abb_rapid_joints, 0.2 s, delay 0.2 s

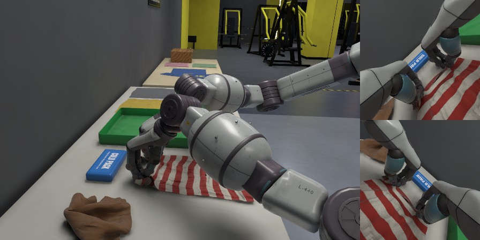R joints 79 31 -55 92 38 -72 33, 842 -83 21, 2 -2 -100, 96 27 1, 0, tips 23 56 152, 31 74 154, 6 56 152. L joints 76 25 -49 89 35 -74 26, 852 51 20, 2 2 -100, -94 33 -1, 0, tips 22 -58 151, 30 -69 153, 6 -58 153. Torso joints 454. Base. Camera 701 849 465, 6 -95 -32, -100 -7 2
T_ROB_R: MoveAbsJ [79.1,31.0,-55.1,92.4,37.9,-71.7,32.6], vmax, fine, tool0;
T_ROB_R: g_MoveTo 0.0;
T_ROB_R: Set_thumb [22.9,56.4,151.9];
T_ROB_R: Set_index [30.9,73.6,154.2];
T_ROB_R: Set_middle [6.2,56.3,152.1];
T_ROB_L: MoveAbsJ [76.3,25.1,-49.1,89.3,35.5,-73.7,25.7], vmax, fine, tool0;
T_ROB_L: g_MoveTo 0.0;
T_ROB_L: Set_thumb [21.6,-57.6,151.4];
T_ROB_L: Set_index [29.6,-69.5,153.1];
T_ROB_L: Set_middle [5.8,-58.1,153.4];
Set_torso [453.6];
Set_base [0.0,0.0,0.0];

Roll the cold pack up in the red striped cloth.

T_ROB_R: MoveAbsJ [79.5,30.9,-55.1,92.2,38.3,-72.3,32.2], vmax, fine, tool0;
T_ROB_R: Set_thumb [25.3,80.8,140.5];
T_ROB_R: Set_index [29.6,55.6,147.1];
T_ROB_R: Set_middle [6.8,51.7,149.4];
T_ROB_L: MoveAbsJ [76.6,25.1,-49.1,89.1,35.7,-74.1,25.5], vmax, fine, tool0;
T_ROB_L: Set_thumb [24.9,-81.2,140.2];
T_ROB_L: Set_index [29.1,-55.2,147.1];
T_ROB_L: Set_middle [6.8,-50.5,148.9];
Set_base [0.1,-0.1,0.0];
